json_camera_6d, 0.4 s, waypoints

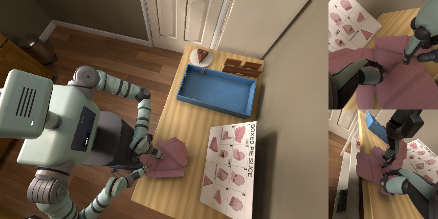R -123 357 885, 15 30 94, 89 -46 1, 0, tips 28 66 79, 24 93 102, 5 34 54. L -49 269 922, -7 31 95, -95 -31 3, 0, tips 27 -66 79, 21 -72 105, 4 -34 54. Base. Camera 971, -6 -34 -94
{"right": {"position": [-0.123, 0.357, 0.885], "rotation": [-0.434, -0.836, 0.336, 0.889, -0.458, 0.009], "gripper": 0.000, "thumb": [0.028, 0.066, 0.079], "index": [0.024, 0.093, 0.102], "middle": [0.005, 0.034, 0.054]}, "left": {"position": [-0.049, 0.269, 0.922], "rotation": [-0.300, 0.901, -0.314, -0.952, -0.306, 0.032], "gripper": 0.000, "thumb": [0.027, -0.066, 0.079], "index": [0.021, -0.072, 0.105], "middle": [0.004, -0.034, 0.054]}, "base": [0.000, 0.000, 0.000]}

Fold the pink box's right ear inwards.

{"right": {"position": [-0.124, 0.358, 0.878], "rotation": [-0.446, -0.830, 0.334, 0.883, -0.469, 0.013], "gripper": 0.000, "thumb": [0.028, 0.067, 0.079], "index": [0.024, 0.093, 0.102], "middle": [0.005, 0.034, 0.055]}, "left": {"position": [-0.051, 0.270, 0.932], "rotation": [-0.299, 0.904, -0.305, -0.949, -0.316, -0.006], "gripper": 0.000, "thumb": [0.028, -0.065, 0.080], "index": [0.022, -0.077, 0.106], "middle": [0.004, -0.034, 0.054]}, "base": [0.000, 0.000, 0.000]}
